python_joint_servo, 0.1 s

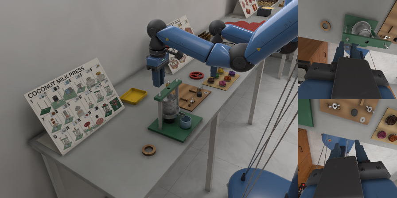R joints -3 -7 117 0 -110 3, 381 -200 181, 0 0 -100, 0 -100 0, 42. L joints -15 34 75 0 -109 -8, 610 74 261, 0 0 -100, -40 -92 0, 21. Torso joints 831. Base. Camera 436 1015 788, 19 -82 -54, -98 -19 -6
right.servo_j([-0.053, -0.129, 2.049, -0.003, -1.922, 0.053])
right.gripper.move(0.042)
left.servo_j([-0.263, 0.600, 1.301, -0.004, -1.900, -0.145])
left.gripper.move(0.021)
torso.move(0.831)
base.move(0.000, 0.000, 0.000)

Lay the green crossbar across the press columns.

left.servo_j([-0.263, 0.597, 1.295, -0.004, -1.891, -0.146])
left.gripper.move(0.011)
